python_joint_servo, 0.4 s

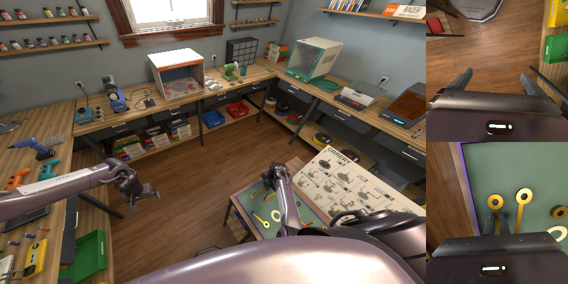R joints 5 5 31 67 -8 -73 -130, 406 -436 20, 0 0 -100, -96 -27 0, 9. L joints 76 42 -113 87 -57 -9 134, 458 234 139, 0 0 -100, 0 100 0, 110. Torso joints 926. Base. Camera 132 -20 855, 64 -17 -75, -26 -97 0
right.servo_j([0.081, 0.094, 0.545, 1.167, -0.141, -1.281, -2.264])
right.gripper.move(0.009)
left.servo_j([1.323, 0.737, -1.976, 1.521, -0.987, -0.158, 2.347])
left.gripper.move(0.110)
torso.move(0.926)
base.move(0.000, 0.000, 0.000)

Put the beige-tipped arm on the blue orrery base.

right.servo_j([0.051, 0.068, 0.571, 1.303, -0.160, -1.381, -2.247])
right.gripper.move(0.000)
left.servo_j([1.323, 0.738, -1.977, 1.523, -0.987, -0.159, 2.347])
